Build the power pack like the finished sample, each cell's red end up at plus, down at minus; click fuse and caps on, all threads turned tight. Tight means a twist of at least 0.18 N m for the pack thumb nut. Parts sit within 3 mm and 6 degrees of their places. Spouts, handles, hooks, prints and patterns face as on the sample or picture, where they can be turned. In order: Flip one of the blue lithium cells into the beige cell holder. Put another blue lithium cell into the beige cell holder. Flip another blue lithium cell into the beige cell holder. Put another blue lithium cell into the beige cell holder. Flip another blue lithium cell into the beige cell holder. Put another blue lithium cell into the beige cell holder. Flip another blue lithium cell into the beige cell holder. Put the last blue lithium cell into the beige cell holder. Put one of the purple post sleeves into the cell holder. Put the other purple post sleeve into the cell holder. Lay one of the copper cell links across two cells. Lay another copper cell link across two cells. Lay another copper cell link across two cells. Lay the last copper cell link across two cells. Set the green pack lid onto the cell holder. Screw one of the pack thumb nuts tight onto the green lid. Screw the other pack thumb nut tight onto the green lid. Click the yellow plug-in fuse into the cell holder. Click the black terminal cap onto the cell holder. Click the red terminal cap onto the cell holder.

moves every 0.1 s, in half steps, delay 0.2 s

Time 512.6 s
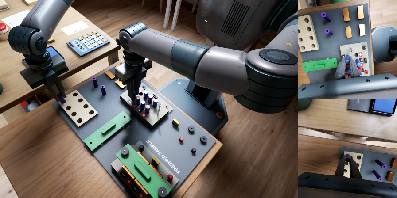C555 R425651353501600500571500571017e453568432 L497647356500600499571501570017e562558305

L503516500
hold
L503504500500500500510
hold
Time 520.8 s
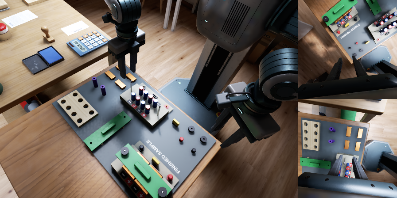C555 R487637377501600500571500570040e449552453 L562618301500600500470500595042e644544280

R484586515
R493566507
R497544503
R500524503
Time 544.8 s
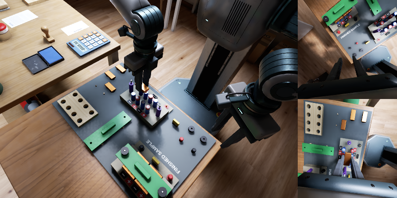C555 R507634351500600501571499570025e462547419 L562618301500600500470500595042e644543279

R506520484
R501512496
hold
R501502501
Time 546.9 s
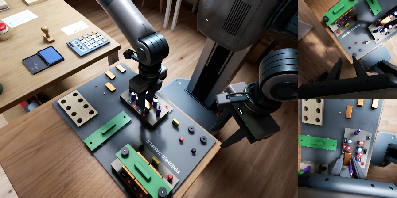C555 R509645344500600500571500570033e465553413 L562618301500600500470500595042e644543279

R480448519
R460444534
R434450554
R414462570
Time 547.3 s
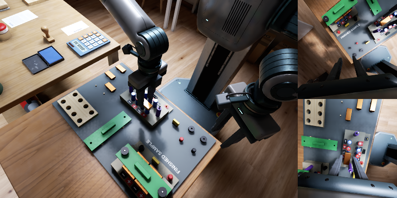C555 R507638346500600500571500571040e463549416 L562618301500600500470500595042e644543279

R399474584e452488608
R392482588
R391494592
R392504591
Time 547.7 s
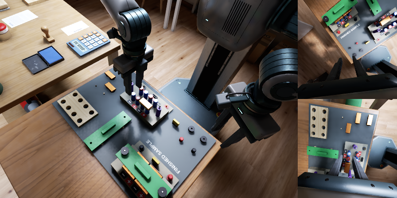C555 R493634357500600500571500571040e456547432 L562618301500600500470500595042e644543279

R397522585
R408540576
R428566561e479540565
R448586545
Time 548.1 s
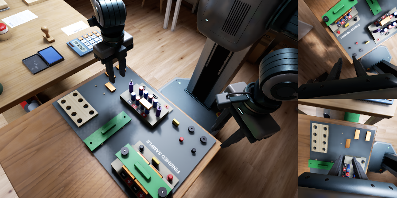C555 R477636370500600500571500571040e450550449 L562618301500600500470500595042e644543279

R470592527
R485586513
R495566506
R500546503
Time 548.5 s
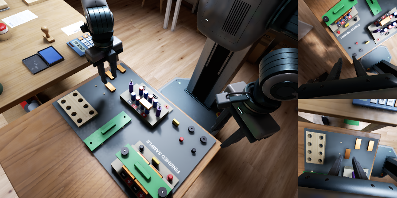C555 R470649375500600500571500570040e448557454 L562618301500600500470500595042e644543279

R500526503
R501514501
hold
hold
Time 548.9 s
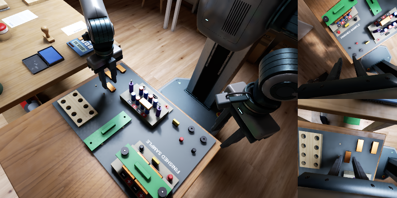C555 R470655376500600500571500570040e448561453 L562618301500600500470500595042e644543279

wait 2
R503506503500502500500
R503514503500504500500
R503524503
R503528503
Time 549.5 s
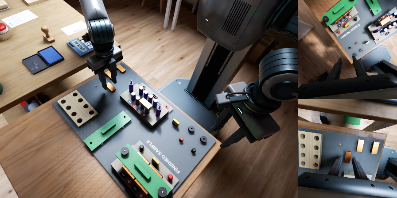C555 R470656376500600500571500570040e448562453 L562618301500600500470500595042e644543279

R503526503
R501520501
hold
hold
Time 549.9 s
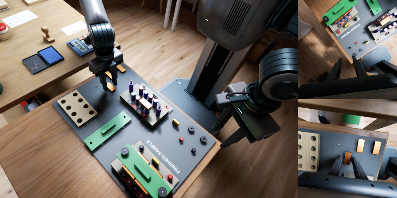C555 R470660376500600500572500569040e448564453 L562618301500600500470500595042e644543279

hold
R501498501499500501460
hold
hold
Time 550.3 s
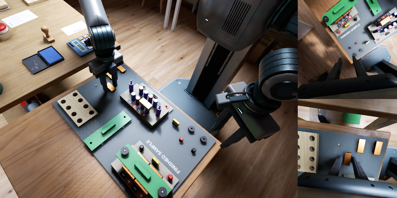C555 R470661376500600500572500569040e448565452 L562618301500600500470500595042e644543279

R500498503
R500496503
R500480503
R501456501e503470500
R503422500
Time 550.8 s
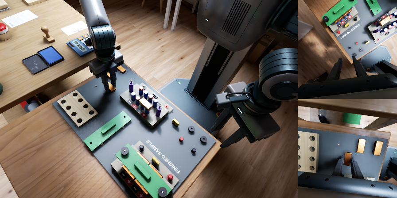C555 R470661376500600500572501569025e448564453 L562618301500600500470500595042e644543279

R508396497
R522382491
R539382484
R565398470501498499500
